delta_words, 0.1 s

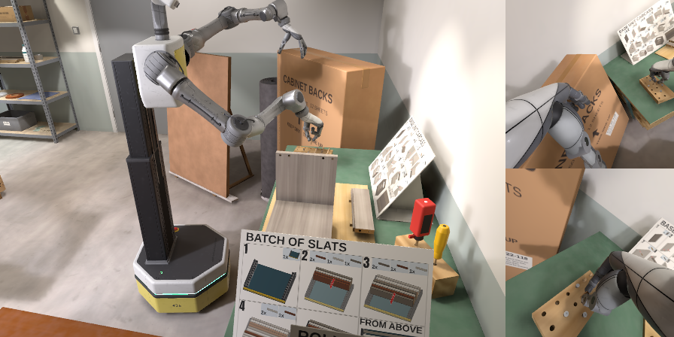R 263 662 1601, -6 99 10, 100 6 4, 0, tips 17 41 133, 17 61 135, 7 48 70, -11 46 62. L 191 323 1953, -17 99 0, -97 -17 19, 104, tips 9 10 133, 25 -112 134, 7 -113 135, -11 -114 132. Base. Camera 1509, -1 45 89, 100 3 0

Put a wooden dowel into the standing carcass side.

R left 3 up 11 near 25 tipaway 5 cw 4 tipleft 3t500505499i501495498m500500500r500499501 L right 0t500500500r500500500 B500500500
